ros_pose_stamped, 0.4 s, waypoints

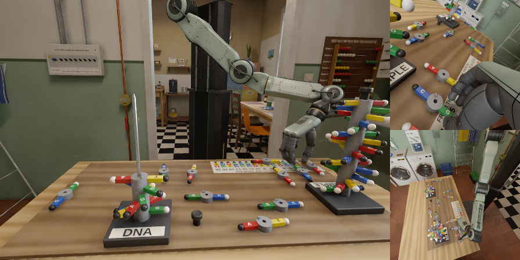R -5 560 51, 6 8 -99, 81 -59 0, 30, tips 19 31 149, 31 81 150, 8 81 150, -14 48 79. Base. Camera 742 772 342, -68 -69 -26, -72 70 1
pose: {position: {x: -0.0048, y: 0.5599, z: 0.0508}, orientation: {x: -0.891, y: -0.452, z: -0.047, w: 0.024}}
gripper: {position: 0.0305}
thumb: {thumb_x: 0.0194, thumb_y: 0.0314, thumb_z: 0.1487}
index: {index_x: 0.0309, index_y: 0.0810, index_z: 0.1495}
middle: {middle_x: 0.0079, middle_y: 0.0810, middle_z: 0.1498}
ring: {ring_x: -0.0136, ring_y: 0.0481, ring_z: 0.0792}
base: {forward: 0.0000, left: 0.0000, turn_left: 0.000}

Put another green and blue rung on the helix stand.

pose: {position: {x: -0.0056, y: 0.5599, z: 0.0288}, orientation: {x: -0.889, y: -0.455, z: -0.046, w: 0.022}}
gripper: {position: 0.0149}
thumb: {thumb_x: 0.0195, thumb_y: 0.0391, thumb_z: 0.1487}
index: {index_x: 0.0309, index_y: 0.0722, index_z: 0.1496}
middle: {middle_x: 0.0079, middle_y: 0.0734, middle_z: 0.1498}
ring: {ring_x: -0.0136, ring_y: 0.0482, ring_z: 0.0787}
base: {forward: 0.0006, left: 0.0000, turn_left: 0.000}
